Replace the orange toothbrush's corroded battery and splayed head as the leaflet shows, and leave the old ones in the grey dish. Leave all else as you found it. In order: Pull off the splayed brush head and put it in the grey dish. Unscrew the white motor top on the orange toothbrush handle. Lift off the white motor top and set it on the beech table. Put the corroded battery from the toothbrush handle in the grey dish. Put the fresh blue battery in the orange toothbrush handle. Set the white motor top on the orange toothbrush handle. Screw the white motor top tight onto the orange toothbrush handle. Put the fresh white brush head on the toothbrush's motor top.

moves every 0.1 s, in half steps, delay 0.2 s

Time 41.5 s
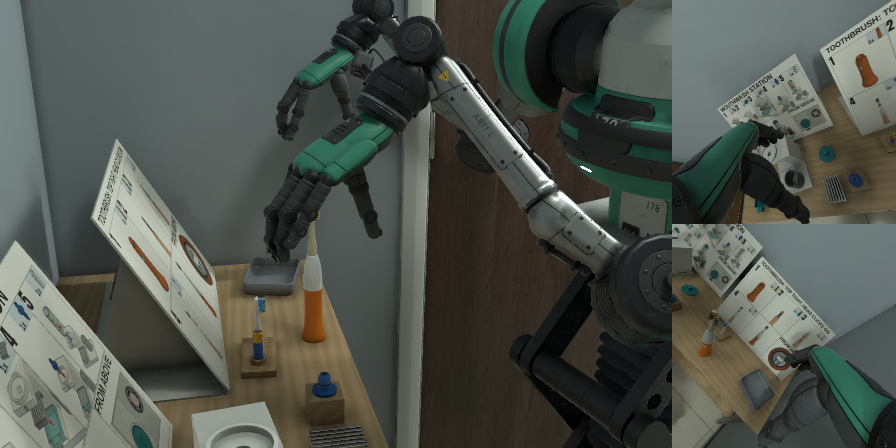C520 R492572563501600500410501457096t515488623i521606624m504606625r487607622l472604602e568583591 L497574440500600500590501543096t515512623i521394624m504394625r487393622l472396602e574576410

hold
B499502495
B498508483
B496515466
B495522450
B494528438
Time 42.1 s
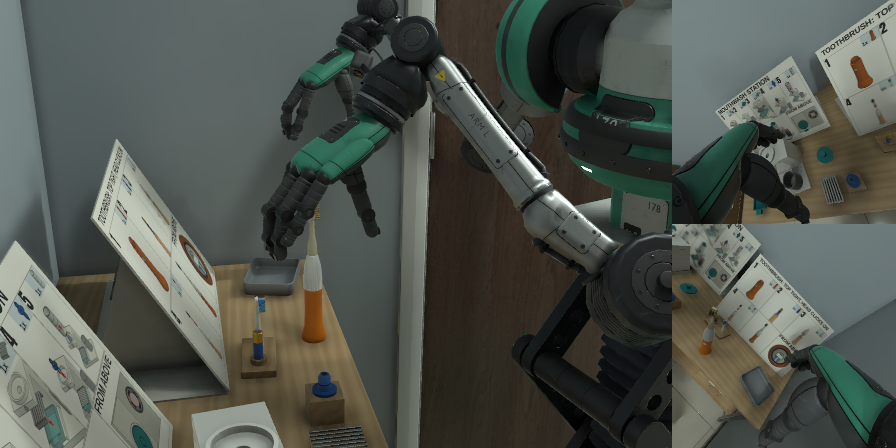C520 R497573566501600500408501461096t515488623i521606624m504606625r487607622l472604602e575583591 L496574444500600499592500539096t515512623i521394624m504394625r487393622l472396602e572576410

B493532431
B493532429
B494530433
B495526442
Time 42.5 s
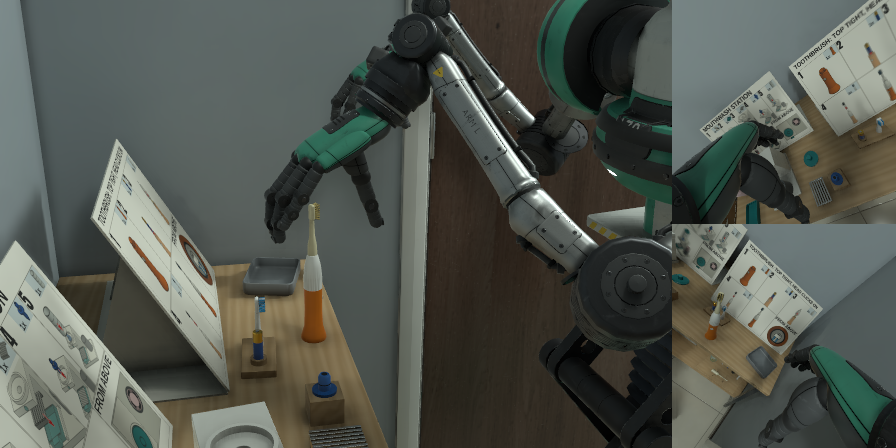C520 R522572575501600500402501479096t515488623i521606624m504606625r487607622l472604602e602583585 L497573455499600500598501521096t515512623i521394624m504394625r487393622l472396602e565576408

B495520455
B497512471
hold
hold
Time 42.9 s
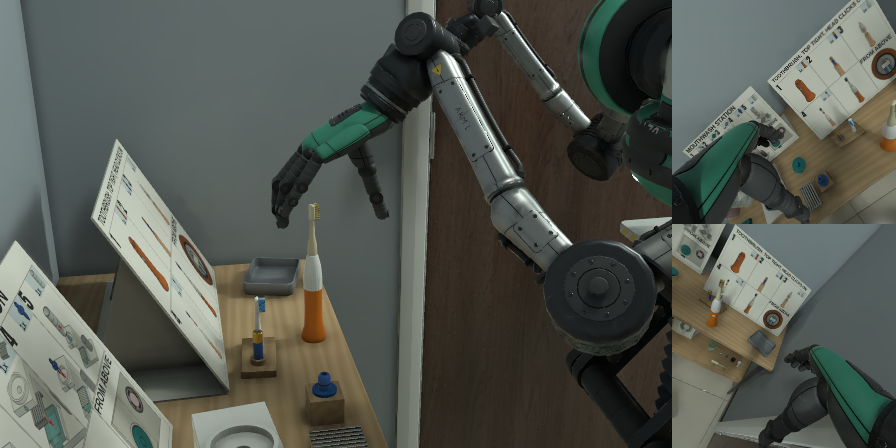C520 R539572578501600500400501493096t515488623i521606624m504606625r487607622l472604602e619584578 L499573462499600500600501508096t515512623i521394624m504394625r487393622l472396602e559576407

hold
hold
hold
hold
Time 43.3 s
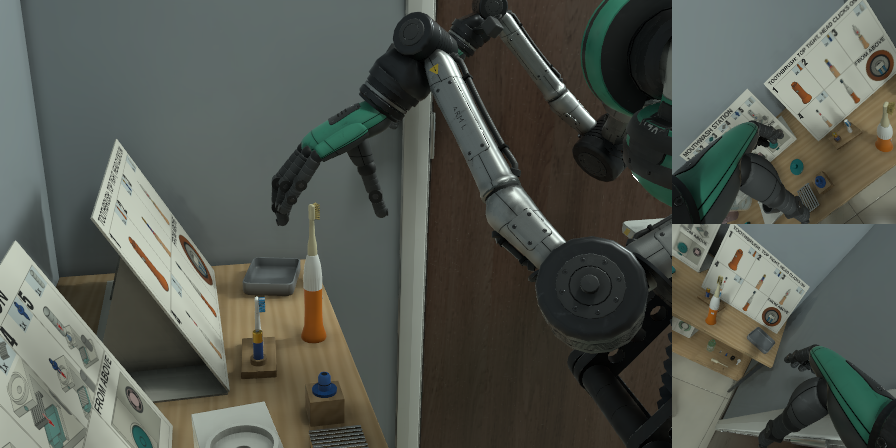C520 R539572579501600500400501493096t515488623i521606624m504606625r487607622l472604602e620583578 L498574464500600500600500507096t515512623i521394624m504394625r487393622l472396602e559576407

R500498500 L500498500
Re495504503 Le495504503
Re491508508 Le491508504
R500498500e486514511 L500498500e487514506
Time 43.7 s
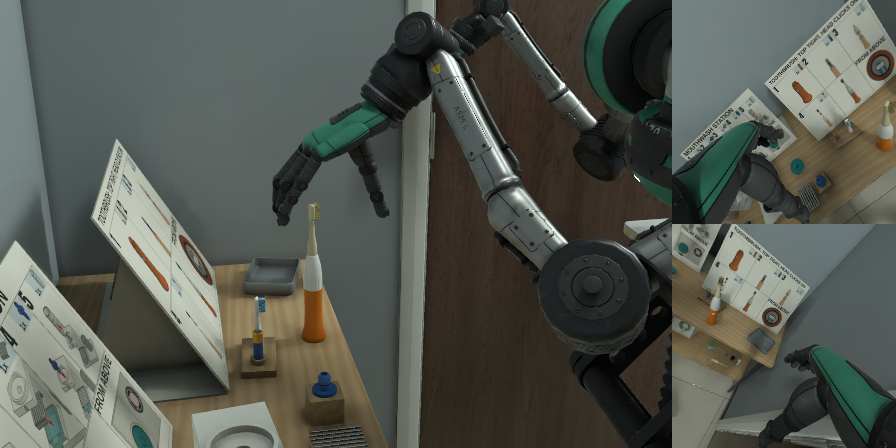C520 R539572579501600500400501493096t515488623i521606624m504606625r487607622l472604602e619584578 L498573463499600500600501507096t515512623i521394624m504394625r487393622l472396602e559576407

R502496499e481516515 Le483516506
Re479518516 Le478514503
Re477520520 Le466498481
Re474518522 Le459480462
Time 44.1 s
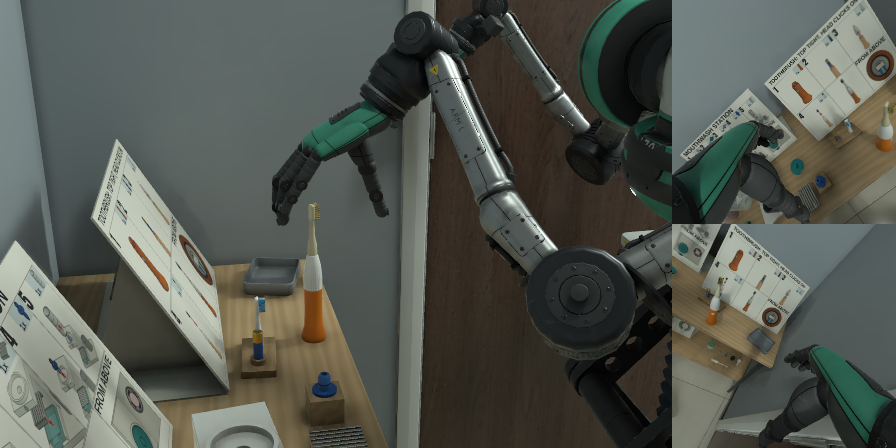C520 R539572579501600500400501493096t515488623i521606624m504606625r487607622l472604602e616587581 L498574463500600500600500507096t515512623i521394624m504394625r487393622l472396602e556580408

Re473520520 Le458474458
Re473518520 Le463474465
Re473516520 Le467478471
Re474516519 Le470482476
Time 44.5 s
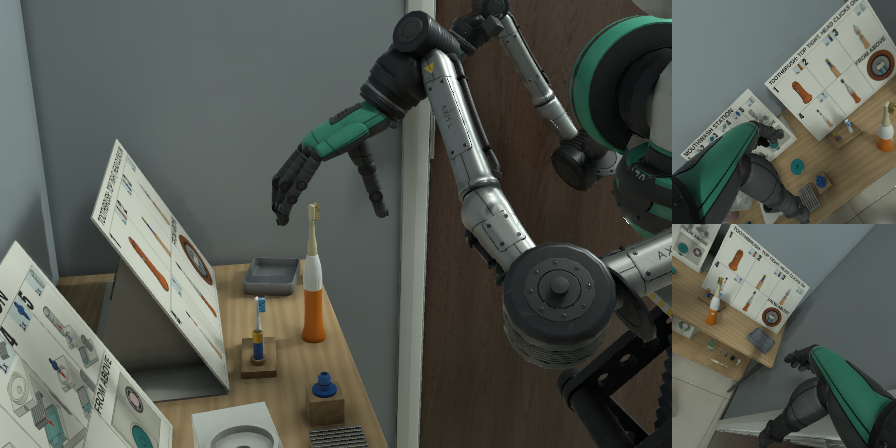C520 R539572579501600500400501493096t515488623i521606624m504606625r487607622l472604602e611591585 L498573463499600500600501508096t515512623i521394624m504394625r487393622l472396602e548575401

R500500500e476514518 Le476486482
R500500500e478512514 L500498500e481490486
Re482510512 L500500500e485492488
Re487508509 Le487494492
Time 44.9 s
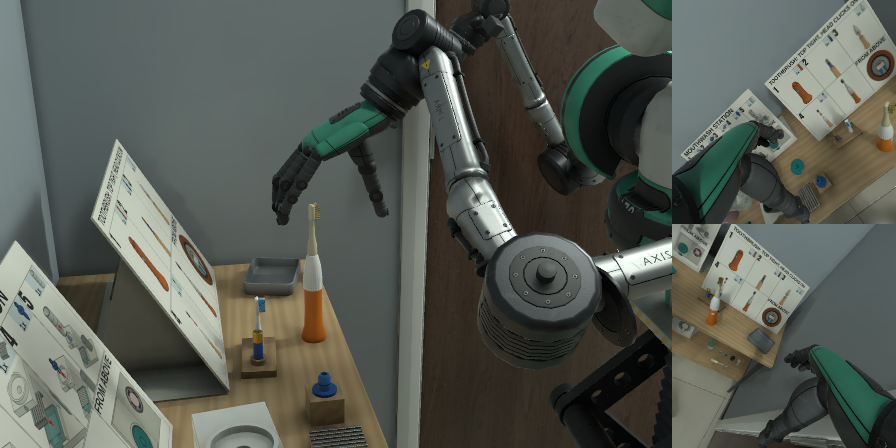C520 R539572579501600500400501493096t515488623i521606624m504606625r487607622l472604602e606594588 L498573463499600500600501508096t515512623i521394624m504394625r487393622l472396602e543572397

R502502499e491506508 L500500500e491498494
hold
hold
hold
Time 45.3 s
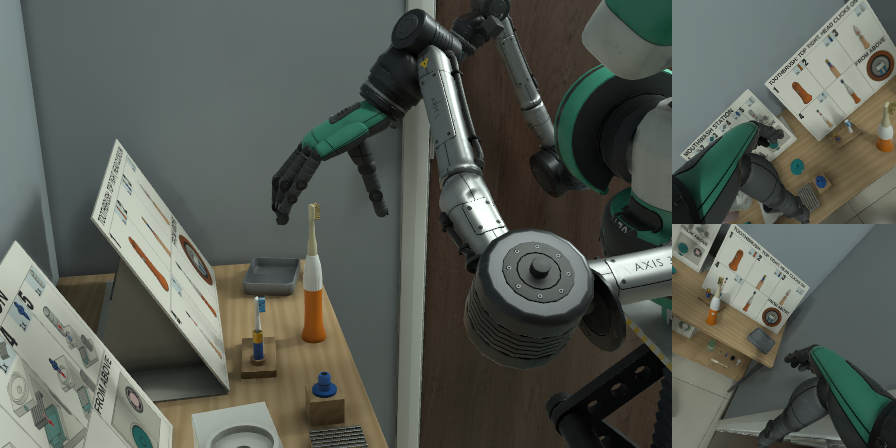C520 R539572579501600500400501493096t515488623i521606624m504606625r487607622l472604602e604595590 L498574463500600500600500508096t515512623i521394624m504394625r487393622l472396602e541572396

L502502499
hold
hold
hold
Lr500504501
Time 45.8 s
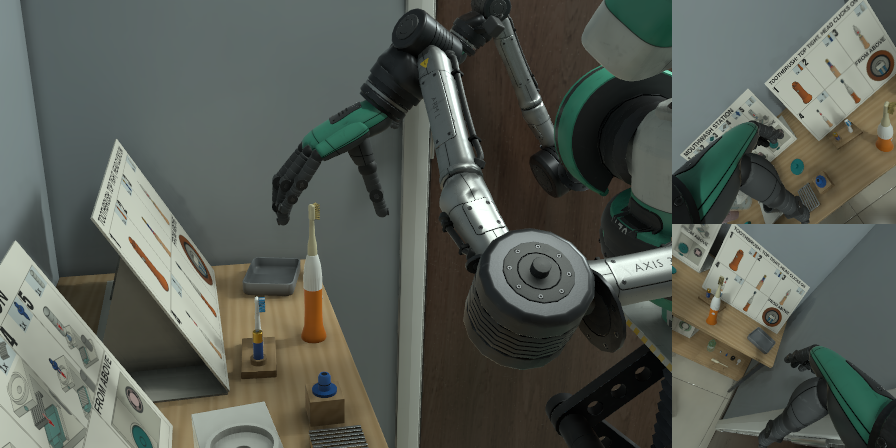C520 R539572579501600500400501493096t515488623i521606624m504606625r487607622l472604602e604595590 L498573463500600500600500508096t515512623i521394624m504394625r487393622l472396602e541572396

R500500500 Li501500500m501500500r500524499l501512505
Li502500500m502500500r501557481l504543504
Li502500500r502559455l507562480
Lr503537450l505549456
Lr501510466l502521458
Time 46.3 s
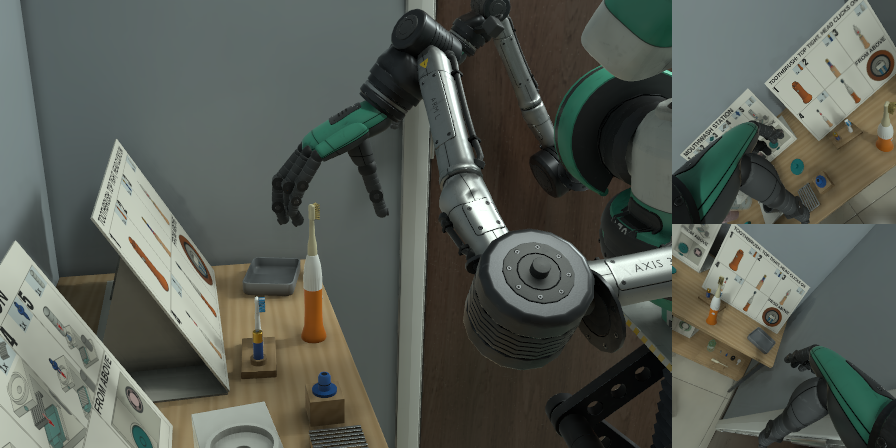C520 R539572579501600500400501493096t515488623i521606624m504606625r487607622l472604602e604595590 L498573463500600500600500508096t515512623i523395624m505394625r488439612l474427609e541572396

Ll500501477
Lr500499496l500499493
Lr500500498l500499497
Rr500497501 Ll501500498
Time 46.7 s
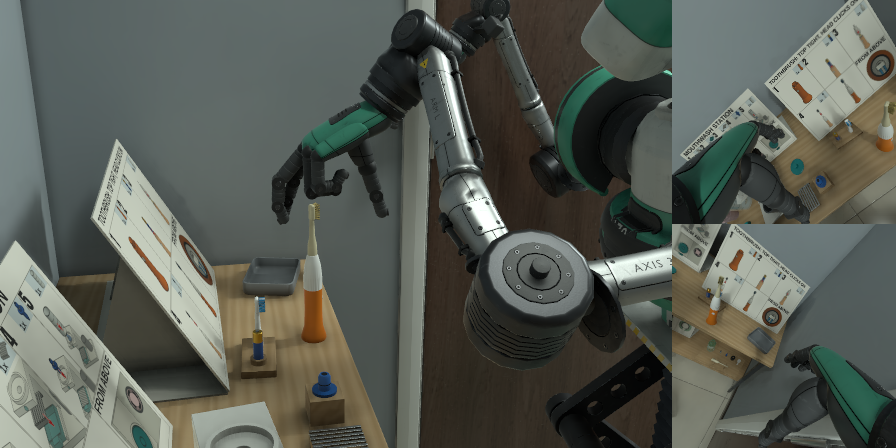C520 R539572579501600500400501493096t515488623i521606624m504606625r487607622l472604602e604595590 L498573463500600500600500508096t515512623i523394624m506394625r490460568l478461562e541572396

Ri501500500m501500500r500476499l501488505 Lr500500499
Ri502500500m502500500r501442481l505457504
Ri502500500r502441455l507438480
Rr503464451l505451456
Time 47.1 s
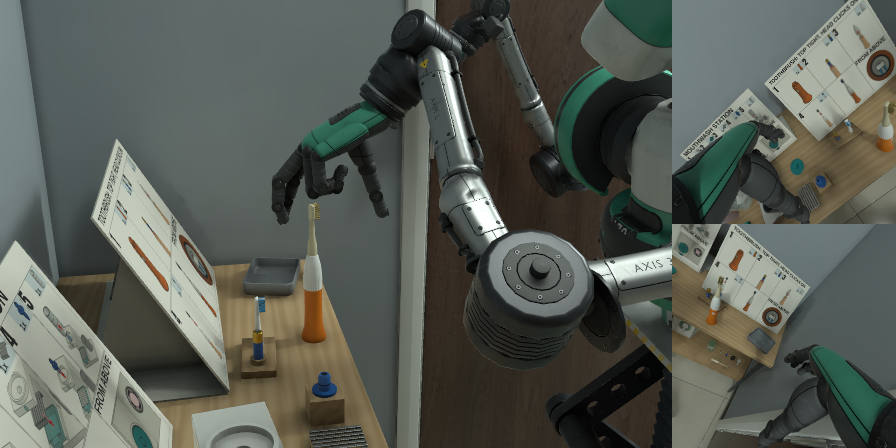C520 R539572579501600500400501493096t515488623i523605624m505606625r488561612l475573609e604595590 L498573463500600500600500508096t515512623i523394624m506394625r490460566l479461560e541572396

Rl503479459
hold
Rl500502493
R496500493496494505500t500504501i500493501m500496500r500500495l500501495 L503508505507498503500t500496501i500507501m500504500e502504492
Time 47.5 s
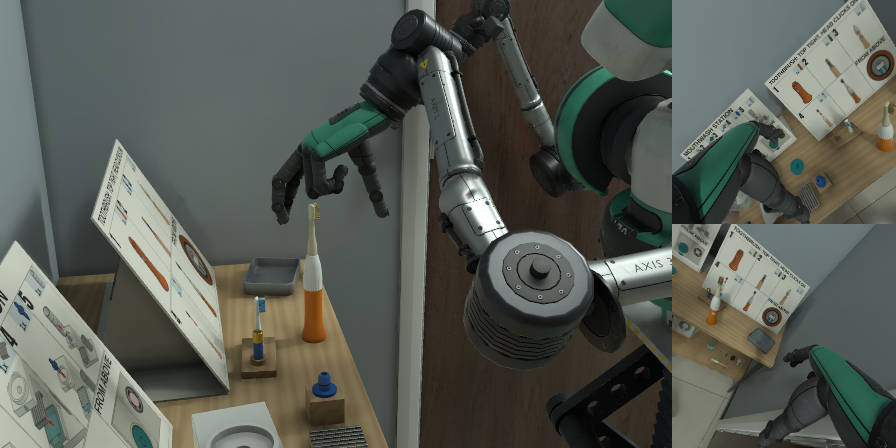C520 R539572579501600500400501493096t515488623i523606624m506606625r490540571l479538564e604595590 L498573463500600500600500508096t515512623i523394624m506394625r490460566l479461560e541572396

R481500471490478521500t500509501i500488501m500491500e506524487 L511532521527490509500t500491501i500512501m500509500e510534479
R467500450483462537500t500511501i501486501m500488500e505546475 L518558536546484516500t500489501i501514501m500512500e522572471
R459500436482454545500t500513500i501488500m500488500 L520572542556480521500t500487500i501512500m500512500e537596469
R456500433483450547500t500512500i500489500m500488500 L519580540559478521500t500488500i500511500m500512500e548604467
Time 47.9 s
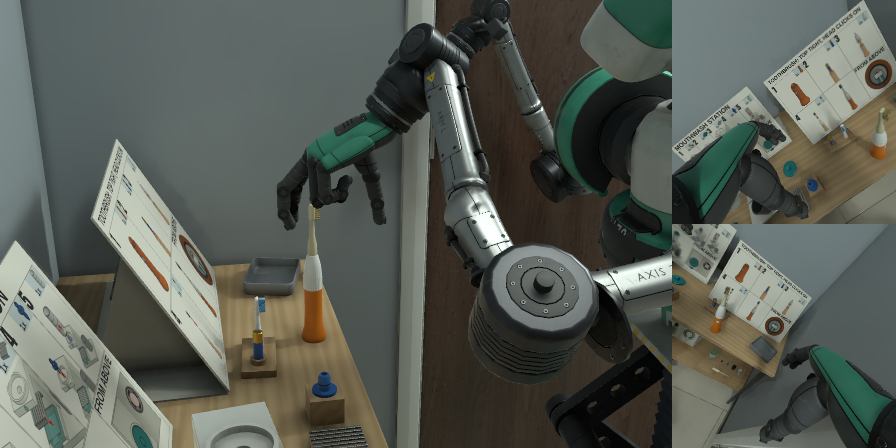C520 R535572574488599493403487479084t515496624i523593626m506597625r490540566l479539559e604600588 L500579468493598516599505514084t515504624i523407626m506402625r490460566l479461560e543578392

R453502431490448547500t500512500i500489500m500488500 L516582540562478522500t500488500i500510500m500512500e560604468
R449504426497448547500t500513500i500489500m500488500 L515586541562478522500t500494500i500504500m500511500e568604473
R443502420503446546500t500512500i500489500m500488500 L510584541562480522500t500495500i500504500m500505500e576598481
R439502413511444538500t500510500i500495500m501489500 L508586542561480520500t500496500i500502500m500503500e583594492
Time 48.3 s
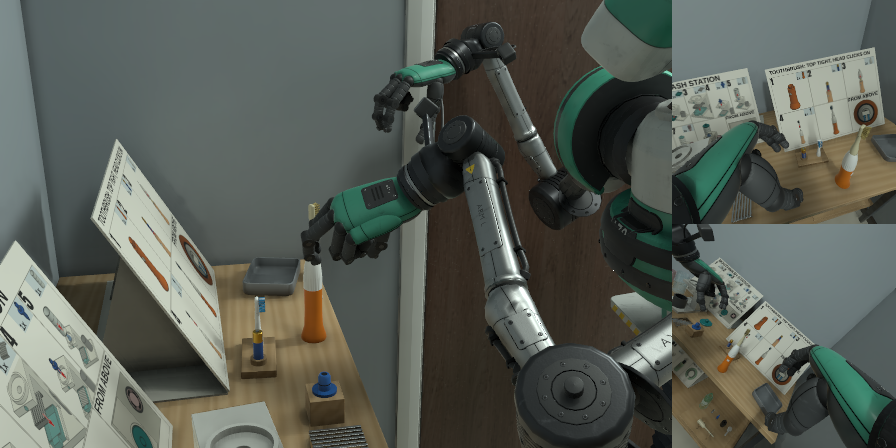C520 R524572559463590477425456450054t515512624i524579626m506582625r490540566l479539559e602610580 L502596478473581553594510532057t515490624i524419626m506418625r490460566l479461560e554599386

R434504409521444529500t500502500i500496500m501495500 L504588543561478520500t500495500i500503500e585588507
R433504408529444519500t500502500m500497500 L501586545559478521500t500501500i500501500e584580522
R437506414532448508500t500500499e429420541 L493578545555480522500t500499500e576572536
R445506423532452498500t500508499i499495499m500495499r500501499l500500499e426402541 L491570544551482519500i500499500e565560548
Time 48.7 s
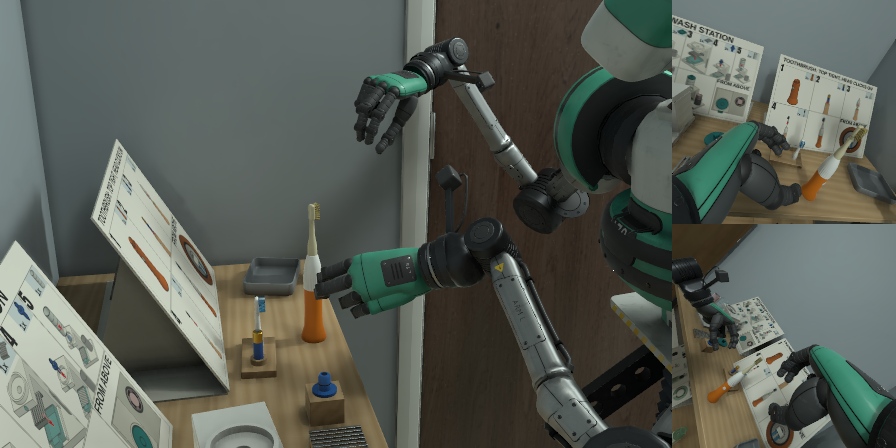C520 R511573540455585472462453420038t515519624i524572626m507573625r490540566l479539559e592606582 L502612488454547575587506549050t515486624i524421626m506420625r490460566l479461560e571617387

R452508438531460492500t500502500i500499500m500499500r500501500l500500501e429398530 L489556538536488512500t500499500
R460508450526468488500t500506499i500497499m500497499l501500500 L490540528519494507500
R464508456522472486500t500498500i500502500m500502500r500500501l500500501e420444487 L487526520507496503500
R461512454524468482500i500502500e398470457 L489522517
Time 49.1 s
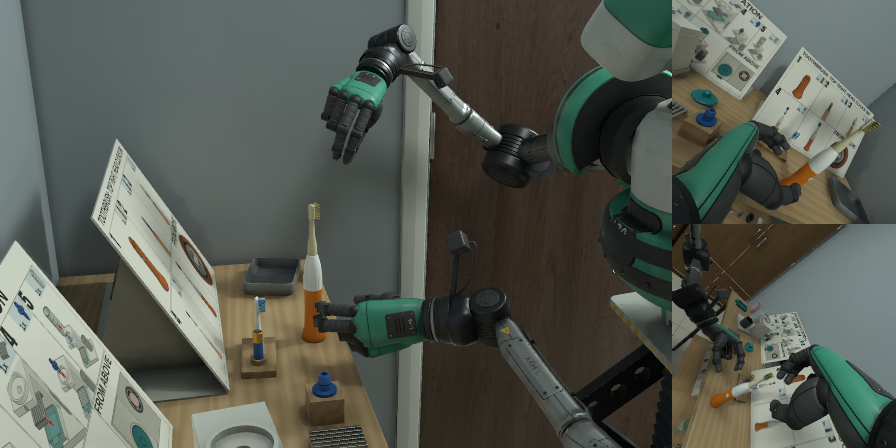C520 R501575527468592479486473405031t515524624i524569625m506570625r490541566l479539560e577586588 L500622496445522580582500557050t515486624i524421626m506421625r490460566l479461560e580626395

R452518445529462474500t500497501 L492512510
R450520437531458470500t500499501
R457524442528460470500e397466407
R470520457521468477500e431460430
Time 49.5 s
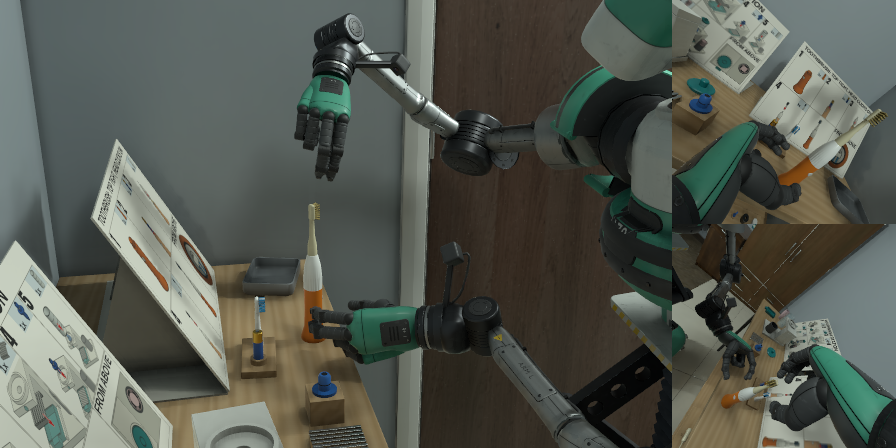C520 R493579517489599491509492401034t515522624i524571625m506571625r490540566l478539560e553581574 L499625498444521580582500558050t515486624i524421626m506421625r490460566l479461560e580627398

R487510480511484488500e468474466
hold
R501500502
hold
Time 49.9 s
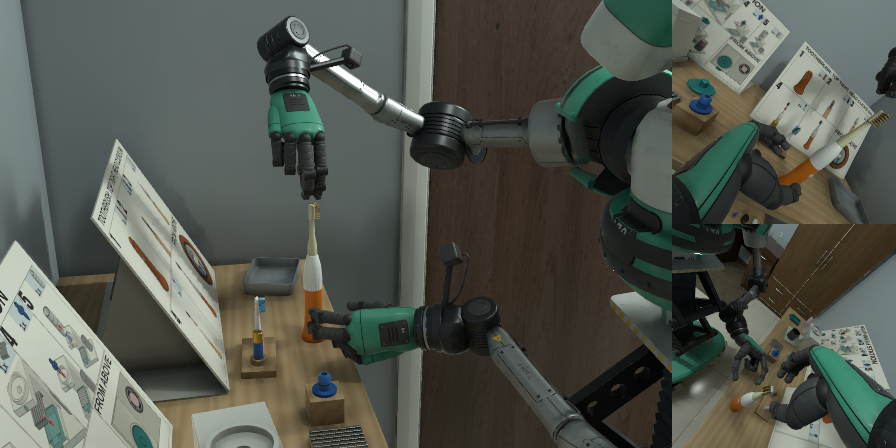C520 R489581511500600500523500403034t515522625i524571625m506571625r490540566l478539560e544575565 L499625498444521580582500558050t515486624i524421626m506421625r490460566l479461560e580627398

R499500498500500500500
hold
hold
R501498502 L489502512
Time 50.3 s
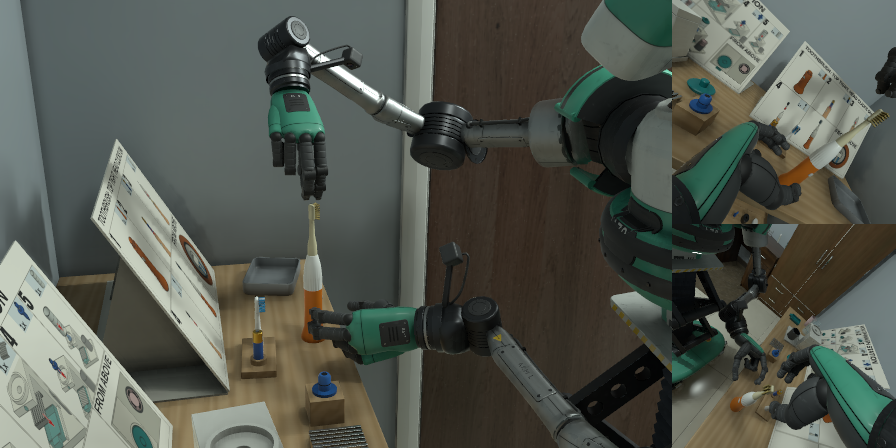C520 R489581511500600500523500403034t515522625i524571625m506571625r490540566l478539560e544575565 L499625498444521580582500558050t515486624i524421626m506421625r490460566l479461560e580627398

L473506525
L465508537
L465510542
L475508535
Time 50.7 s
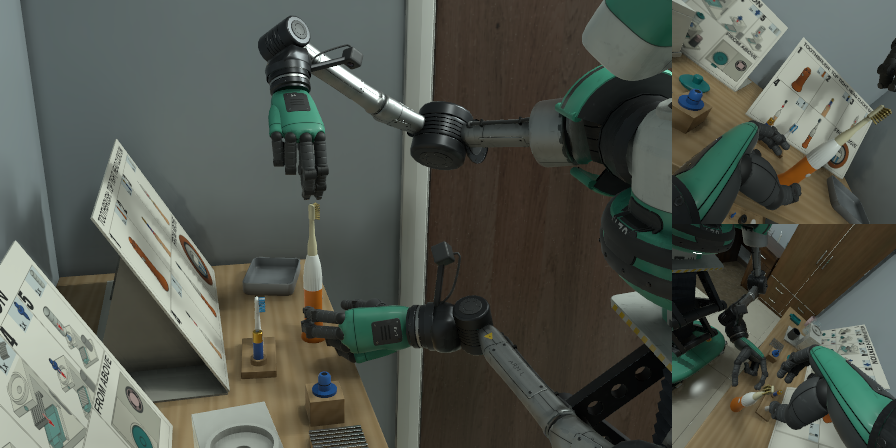C520 R489581512500600500523500403034t515522625i524571625m506571625r490540566l478539560e544575565 L494626502444521580582500558050t515486624i524421626m506421625r490460566l479461560e578627403

L484504523e485496524
L492502510e490496511
L498500504e495498503
hold
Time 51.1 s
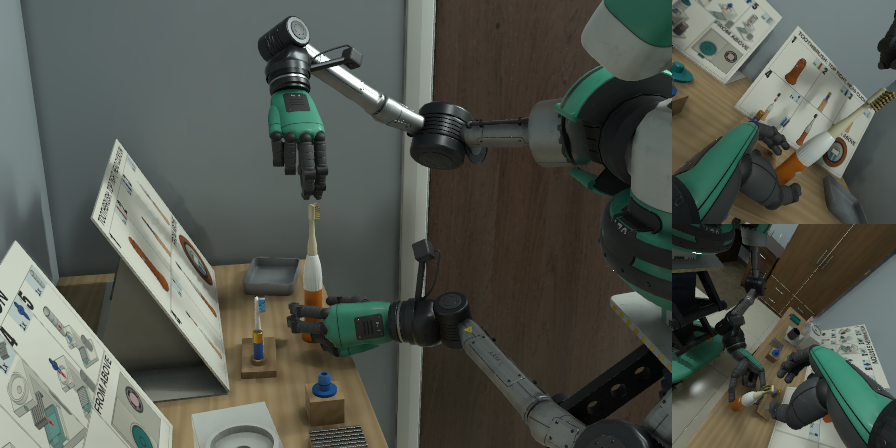C520 R489581512500600500523500403034t515522625i524571625m506571625r490540566l478539560e544575565 L490628508444521580582500558050t515486624i524421626m506421625r490460566l479461560e575626409

hold
Lt500496500i500505500m500505500
Lt500495500
L503500501i500506500m501505500
Lt500496500i500506500m501505500
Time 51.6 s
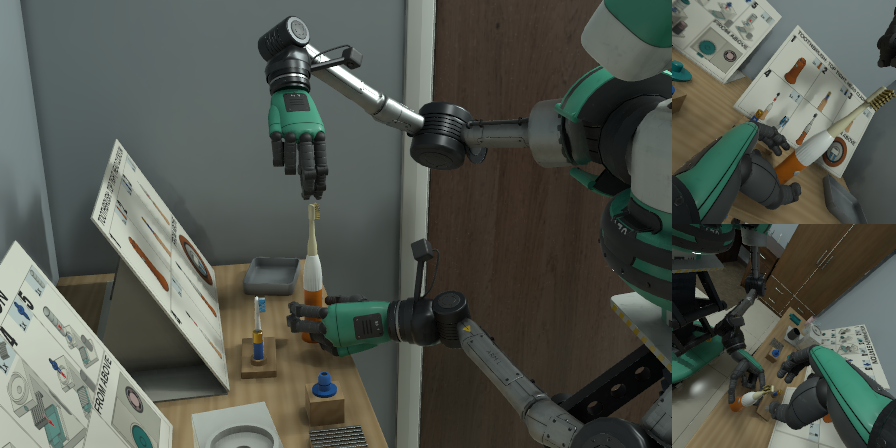C520 R489581512500600500523500403034t515522625i524571625m506571625r490540566l478539560e544575565 L490628508444521580582500558044t515483624i524424626m506424625r490460566l479461560e575626409

Lt500496500i500506500m500505500
L500500500t500496500i500506500m500505500
Lt500496500i500506500m500505500
Lt500496500i500506500m500505500
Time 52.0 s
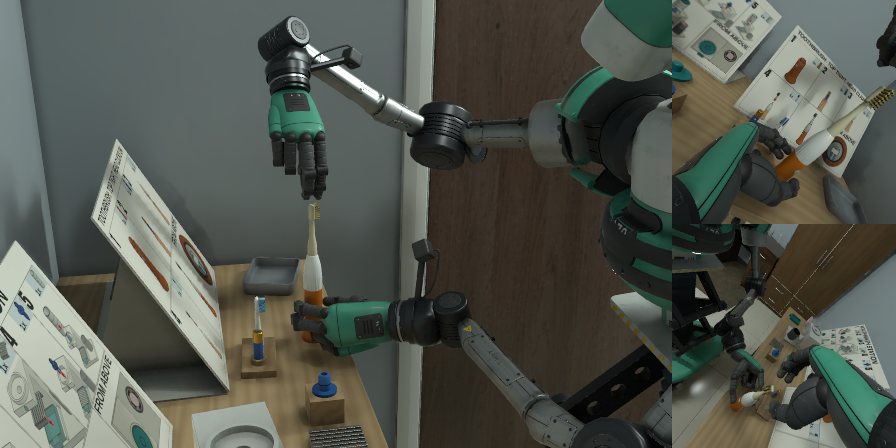C520 R489581512500600500523500403034t515522625i524571625m506571625r490540566l478539560e544575565 L490628508444521580582500558031t515478624i524432626m506431625r490460566l479461560e575626409

Lt500496500i500506500m500505500
Lt500495500i500506500m500505500
L500500500t499500500i500501499m500505500
L500504500t500494499i499505499m500502499
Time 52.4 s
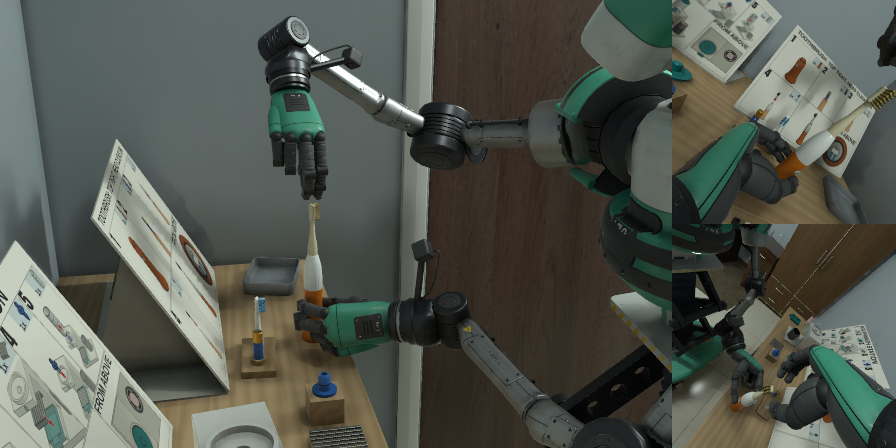C520 R489581512500600500523500403034t515522625i524571625m506571625r490540566l478539560e544575565 L490628508444521580582500558024t515476625i524437626m507436626r490460566l479461560e575626409

Lt502477493i498512496m499509496r500499498l500499498
L500504500t504462485i497519493m499515492r500500497l501500497
Lt504458481i496522491m499518491r500500497l501500497
Lt504458481i496523491m499519491r500500497l501500497
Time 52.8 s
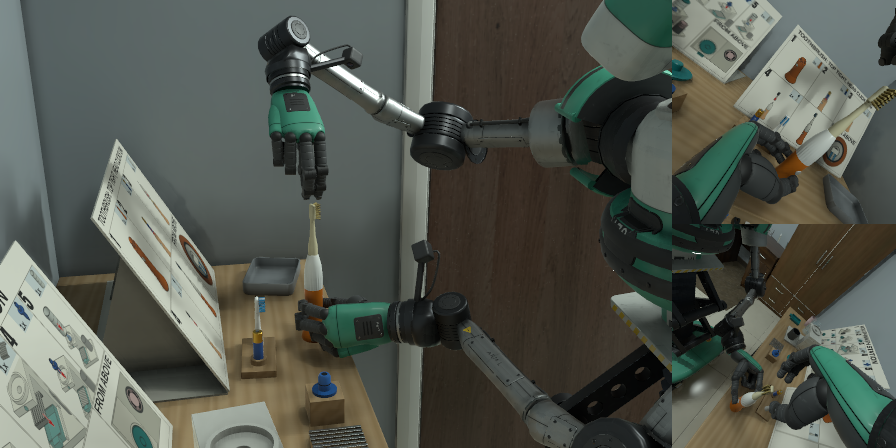C520 R489581512500600500523500403034t515522625i524571625m506571625r490540566l478539560e544575565 L490628508444521580582500558021t516474624i524438626m506438625r490460564l479461558e575626410

Li496523490r500500497
R502510499e504500507 Lr500500497l500500498
R504538495e516504521 Lr500500497l500500498
R507566493e521516525
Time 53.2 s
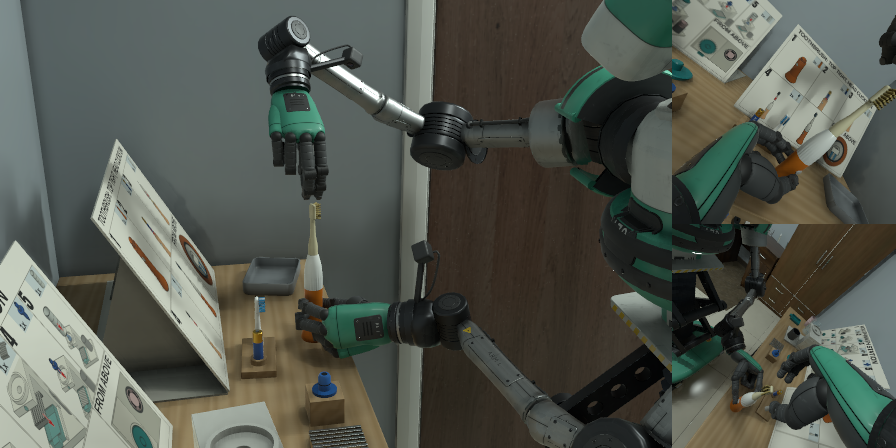C520 R489582511500600500523500403034t515522625i524571625m506571625r490540566l478539560e544575565 L490628508444521580582500558020t517474625i527439626m507438625r490460561l479461555e575626409

R504580495 Lr500499497l500499498
R502578499 L500502500
R500570500498500501500
R500554500 Lt504458480r500499499l500499499
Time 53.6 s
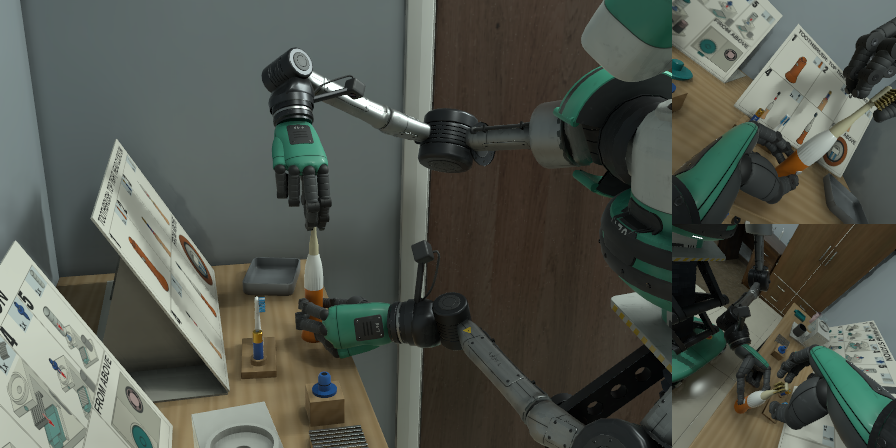C520 R490597510500600500523500403034t515522625i524571625m506571625r490540566l478539560e548580569 L490628508444521580582500558020t517474625i527439626m508438625r490459557l478460552e575626409

R500532500
R500512500
L500502500501500502500r499498499l500499499
R500500500
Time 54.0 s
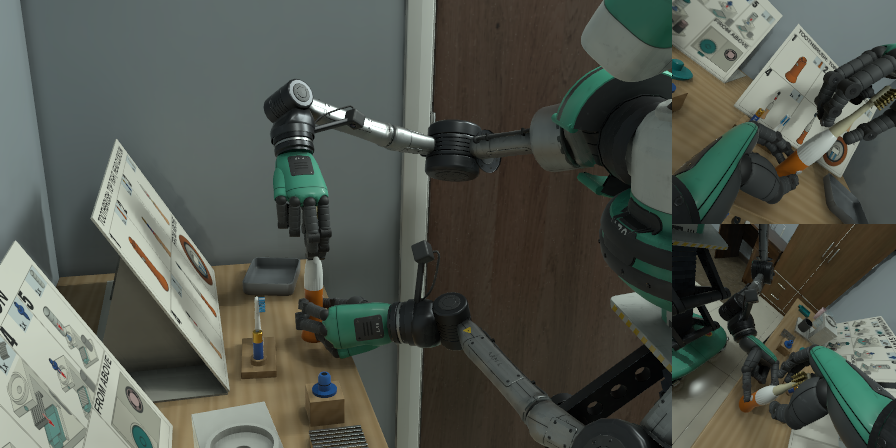C520 R490604510500600500523500403034t515522625i524571625m506571625r490540566l478539560e550583570 L490628508444521580582500558020t517474624i527439626m508438625r490459557l478459551e575626409

Rt500505500i500496500m500496500
Rt500506500
Ri500496500m500496500
Rt500505500i500496500m500496500
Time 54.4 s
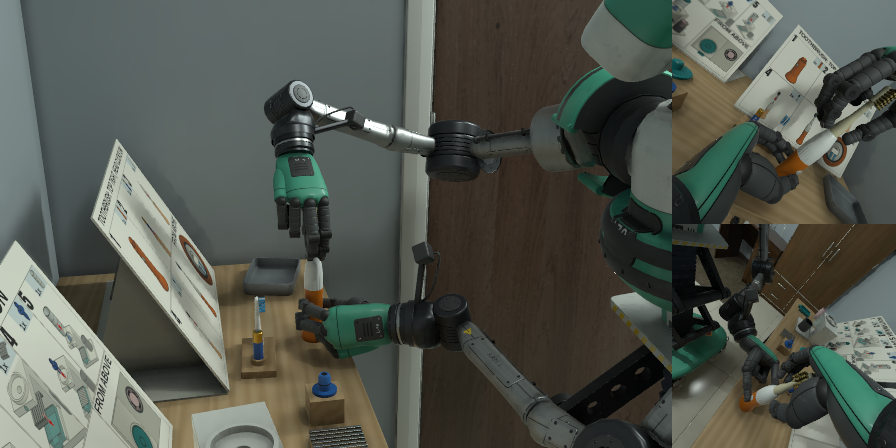C520 R490604510500600500523500403027t515526625i524568625m506568625r490540566l478539560e550583570 L490628508444521580582500558020t517474624i527439626m508438625r490457556l478458551e575626409

Rt500504500i500496500m500496500
Rt500504500i500496500m500496500
Rt500505500i500496500m500496500
Rt500505500i500496500m500496500
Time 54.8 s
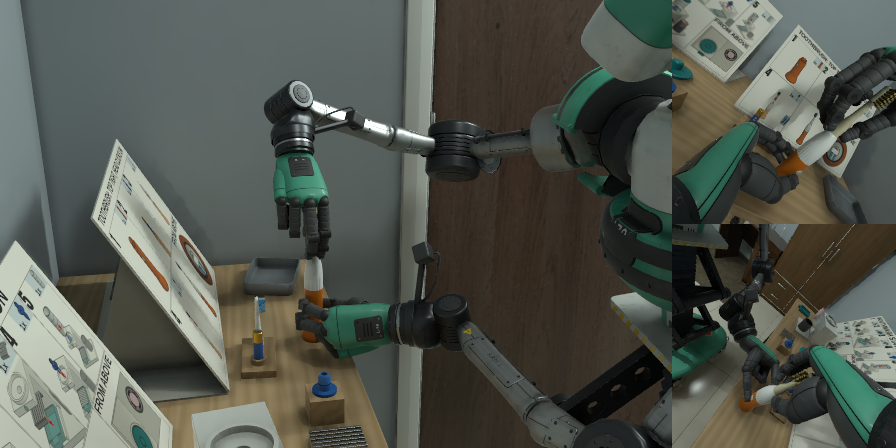C520 R490604510500600500523500403018t515531625i524563625m506564625r490540566l478539560e550583570 L490628508444521580582500558020t517474624i527439626m508438625r490457556l478458551e575626409

Rt500505500i500495500m500496500
Rt499500500i500495500m500496500
Ri500495500m500496500
Rt500499499i500500499m500496500
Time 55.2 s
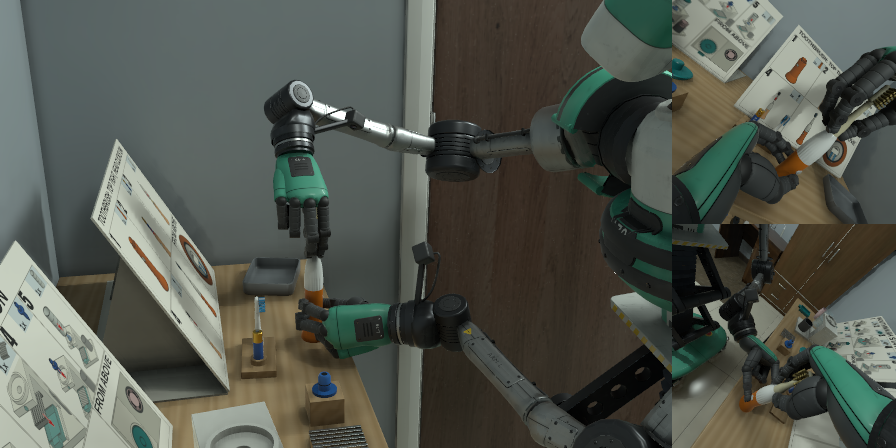C520 R490604510500600500523500403009t515535625i524559626m506559625r490540566l478539560e550583570 L490628508444521580582500558020t517474624i527439626m508438625r490457556l478458551e575626409

Rm500496500
Ri500502500m500495500
Rt501509498i499496500m500498499r500500499l501500499
Rt501516495i499492498m499496497r500500497l501500497 Li493523490m498517492
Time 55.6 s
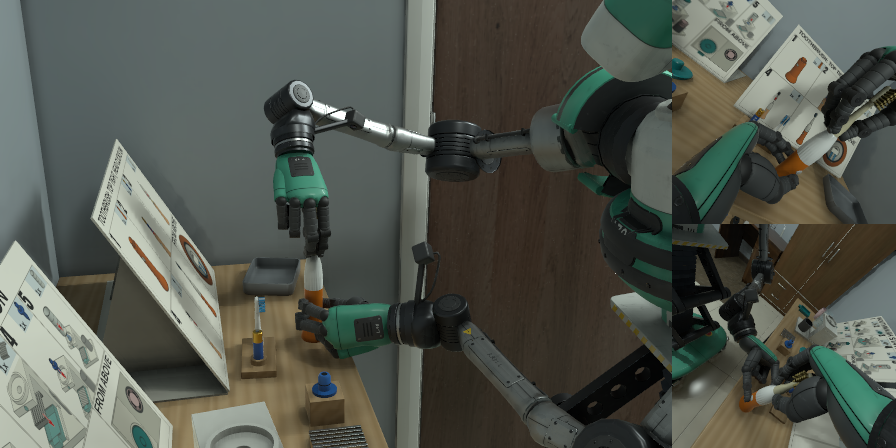C520 R490604510500600500523500403009t515533624i524559625m506554626r490540566l478539560e550583570 L490628508444521580582500558020t517474624i527439626m508438625r490457556l478458551e575626409

Rt501513496i499493498m499497497
R500498500t501514495i498492497m500494496r500500497l501500497
R500494500t502516495i498491497m500493497r500500497l501501497
R500490500m500494497r500500497
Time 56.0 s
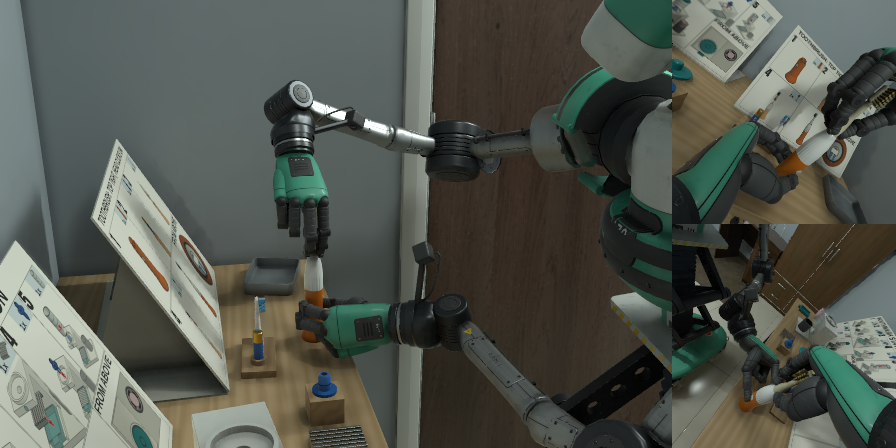C520 R490604510500600500523500403005t515536624i524557625m506554624r490540563l479539557e550583570 L490628508444520580582500558020t516473624i523438626m508438625r490457556l478458551e575626409

R500488500t502518494i498489496m499493497r500500497l500500498
R500486500t502520492i497487495m499492496r500500497l500500498
R500486500t502522491i497485494m499491495l500500498
R502486499r499501498l500501498
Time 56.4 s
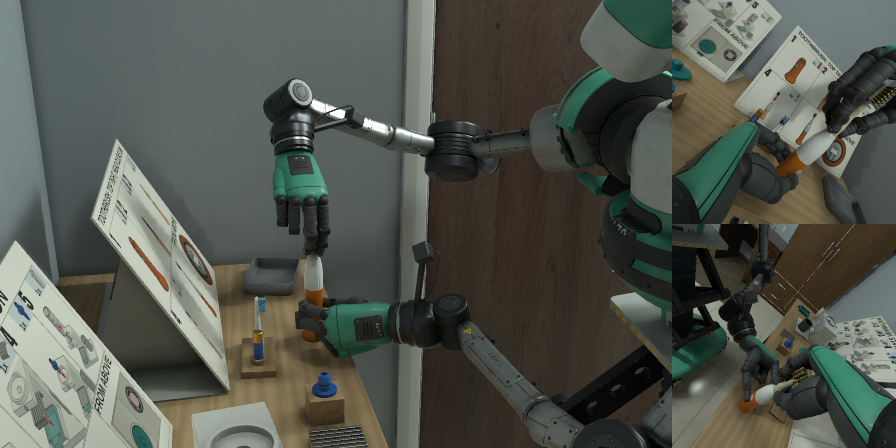C520 R490604510500600500523500403003t515538624i524558626m505553624r491540559l479539554e550583570 L490628508444520580582500558020t517473624i523438626m508438625r490457556l478458551e575626410

Rt503522491i496483494m500492496r499501498
Ri495482493m501497500l500501499
Rt506519492i495481492r500501499l500501499
Ri495480491
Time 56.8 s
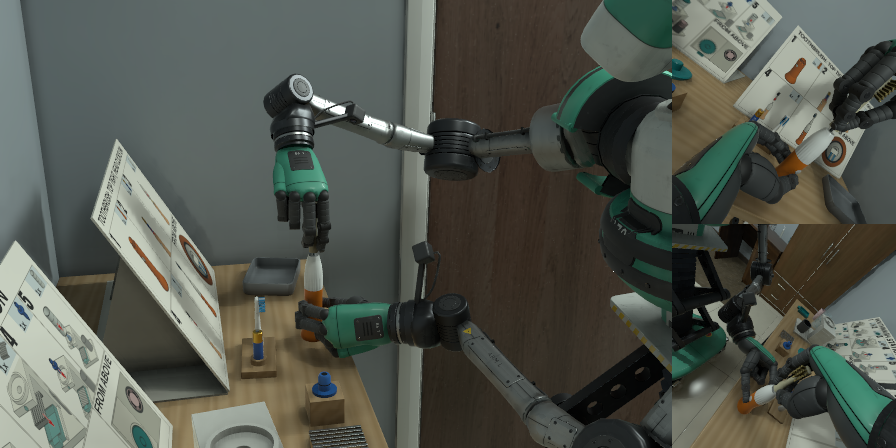C520 R490602510500600500523500403000t513541623i525558626m506548622r490541557l479541552e549582570 L490628508444520580582500558020t517473624i522438626m508438625r490457556l478458551e575626410

R500498500t505516494i495484494m499500500r500501499l500501499
R500496500t504513496i495486495m500502501r500501499
R500490500t504510497i496487495m500503502r500501499
R500482500t504508497i496487495m501503502
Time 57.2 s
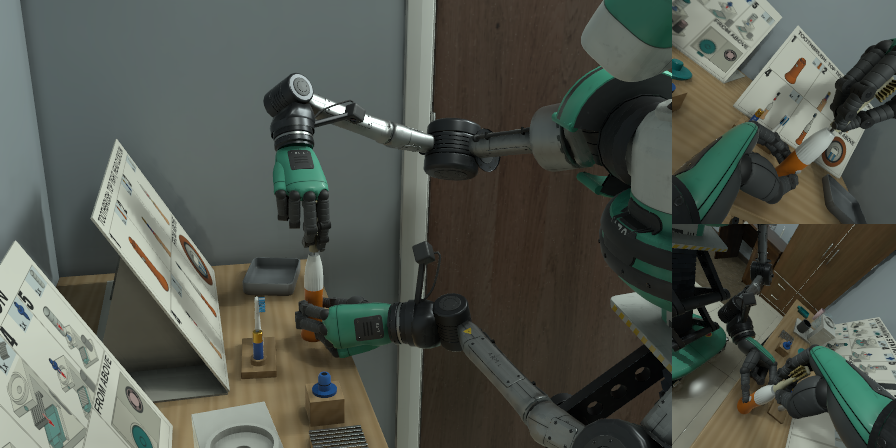C520 R490602510500600500523500403000t514541623i525558627m505548623r490542556l478542551e549582570 L490628508443520580582500558020t517473624i522438626m508438625r490457556l478458551e575626410

R500474500t504507497i496487495
R500466500t504505498i497489496m501505502
R500468500t503504499i497491497m501506503 Lt503459481
R500480500t502504499r500500501l500500501
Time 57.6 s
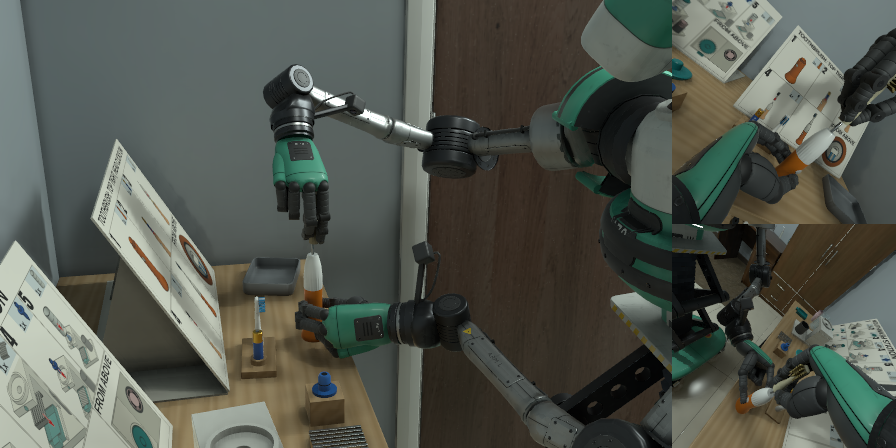C520 R490596510500600500523500403000t515539623i525559627m506548623r490542556l478542551e548581569 L490628508444520580582500558020t517473624i522438626m508438625r490457556l478458551e575626410

Ri497491497
Rt502503499l501499501
Rr500500501l501499501
R495496515503510501500
R484490549508534502500
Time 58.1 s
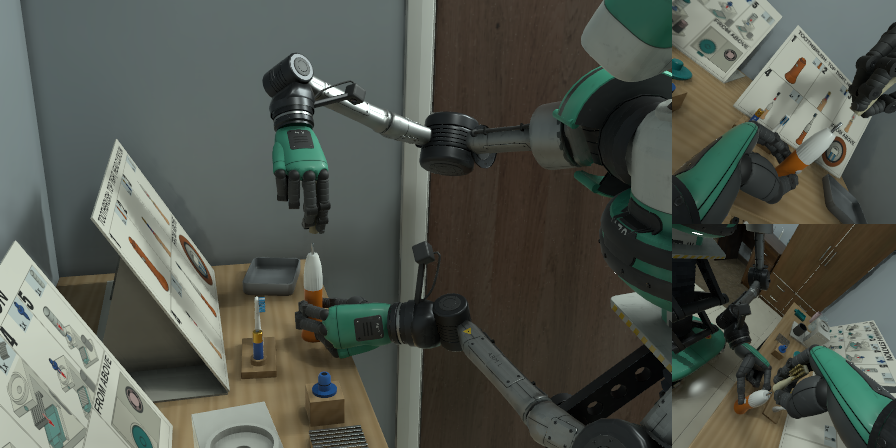C520 R490594510500600500523500403000t515539624i525560627m506549623r490542557l478541552e548580569 L490628508444520580582500558020t517473624i522438626m508438625r490457556l478458551e575626410

R471490583514558503500e539478549
R463498605516574506500 Lt502459481i498523491
R462510613518578510500
R463520615519580514500l500500501
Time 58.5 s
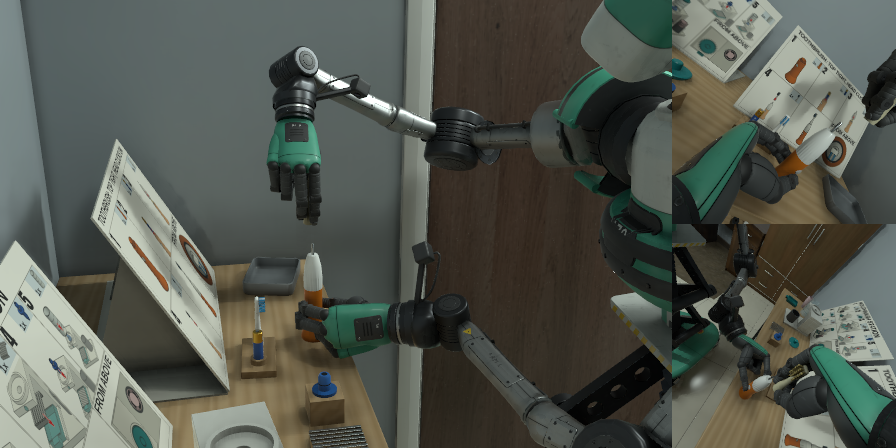C520 R486593522500600507495507400000t515539624i525560627m506549623r490542558l479541552e554576577 L490628508444520580582500558020t517473624i523438626m508438625r490457556l478458551e575626410

R463528612518580517500t502504499i497489497 Li492521491m497518492
R464540609520580520500t502505499i497489496l500500499
R463554605520578523500r500501499
R465568597517576527500l500501499 Li497523490
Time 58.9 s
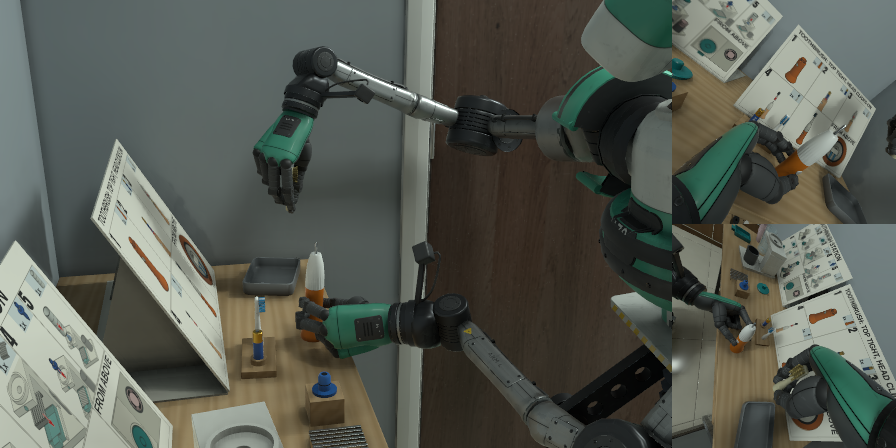C520 R478598546498598520441515421000t515539624i525560627m506549623r490542558l478541553e566574586 L490628508444520580582500558020t516473624i525438626m506438625r490457556l478458551e575626410

R471582583516576528500r499501499l500501499
R478598565517574530500
R483600544517566530500r500500499
R491586523512552526500
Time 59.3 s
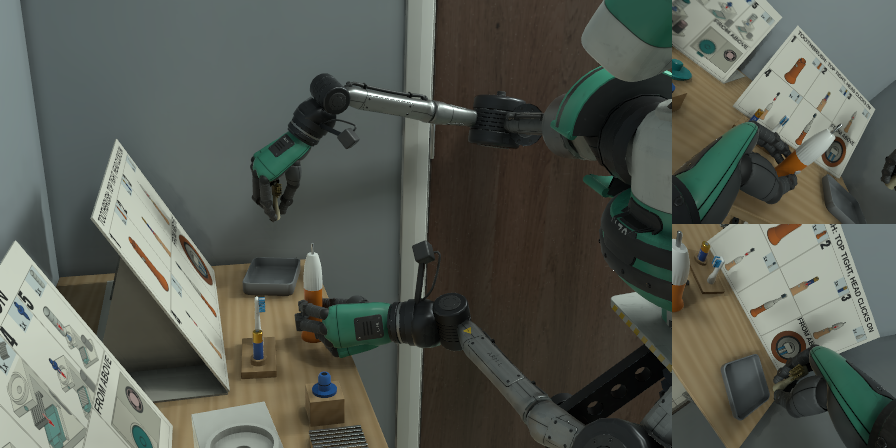C520 R472612566496594534406509466000t515539624i525560627m506549623r490543557l478542551e573576590 L490628508444520580582500558020t515473624i523438626m505438625r490457556l478458551e575626410

R497560507508534519500
R500530500505516508500e498508497
Rt501503499i498490497
R499500498501500502500t501502499r500500501l501500501
